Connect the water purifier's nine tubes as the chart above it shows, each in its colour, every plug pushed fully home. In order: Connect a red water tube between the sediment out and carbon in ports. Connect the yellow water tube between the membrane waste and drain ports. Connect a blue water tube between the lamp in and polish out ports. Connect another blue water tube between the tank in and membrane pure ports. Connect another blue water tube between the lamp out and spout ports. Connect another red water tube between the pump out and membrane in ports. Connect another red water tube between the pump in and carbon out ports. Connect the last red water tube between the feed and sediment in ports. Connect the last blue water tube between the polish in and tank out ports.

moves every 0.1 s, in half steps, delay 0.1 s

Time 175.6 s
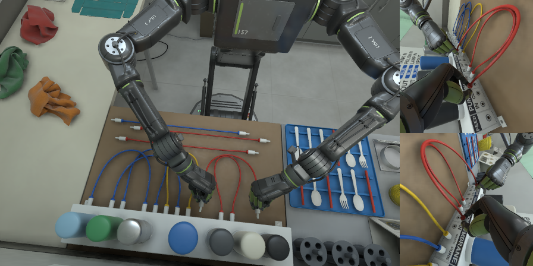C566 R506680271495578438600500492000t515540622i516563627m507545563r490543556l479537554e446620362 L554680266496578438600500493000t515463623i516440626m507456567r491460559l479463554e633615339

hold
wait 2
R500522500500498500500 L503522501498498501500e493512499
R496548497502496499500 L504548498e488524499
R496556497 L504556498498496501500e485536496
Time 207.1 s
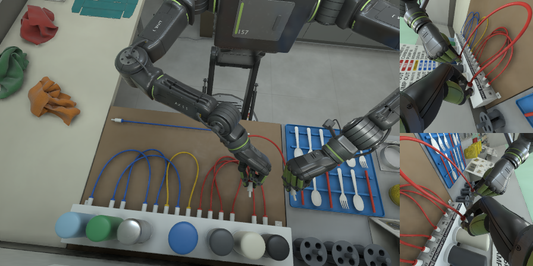C566 R540656280492578438599500488000t515539624i517562627m506544565r490541557l479538554e458623353 L574656276498578438600500497000t519462622i516439625m507455563r490457556l479462553e652595351

R507582448 L494582450
R497580460 L493580461
R494564474 L493564477
R497546488 L495546489
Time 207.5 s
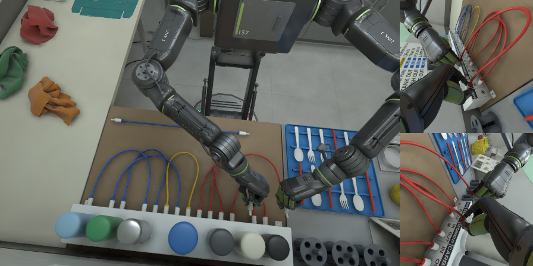C566 R542675267494579439600500491000t515539624i517562627m506544565r490541557l479538554e467631350 L573675265495578438600501492000t519462622i516439625m507455563r490457556l479462553e648613346

R498526496 L496524495
L500508500e491510495
Le494500496
hold
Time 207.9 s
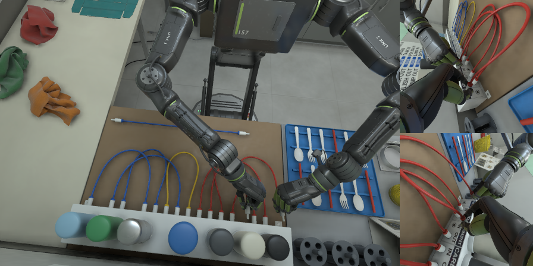C566 R542680266494578438600500491000t515539623i517562627m506544565r490541557l479538554e470635350 L573680263495578438600501493000t519462622i516439625m507455563r490457556l479462553e645618344

hold
L497498504
hold
R498498505
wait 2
